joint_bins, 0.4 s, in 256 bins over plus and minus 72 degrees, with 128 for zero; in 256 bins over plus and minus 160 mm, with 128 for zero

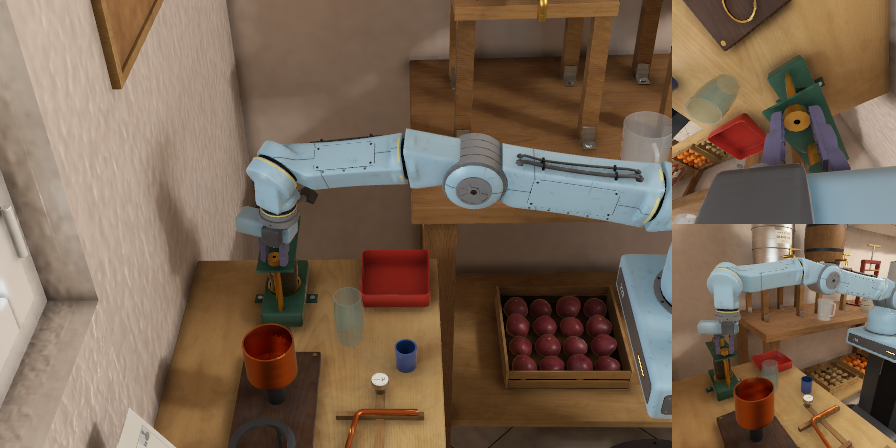R joints 2 74 -5 24 -22 93 -106, 799 -36 167, 6 2 -100, 96 -28 5, 25. Torso joints 583. Camera 544 1181 1224, 10 -78 -62, -100 -7 -6

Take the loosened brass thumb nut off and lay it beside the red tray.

128 127 134 130 116 125 59 54 128
